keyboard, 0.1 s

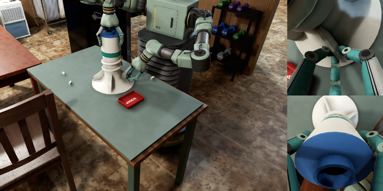R -157 523 1158, 0 100 0, 82 0 58, 100, tips 0 -58 147, 50 29 147, -50 29 147. L -65 747 1152, -58 82 -1, -2 0 100, 0, tips 0 14 145, 5 -2 145, -4 -2 145. Base. Camera 1550, 2 61 80, 100 -3 0

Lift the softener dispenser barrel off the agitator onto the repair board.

R> r5 x15 L> z48
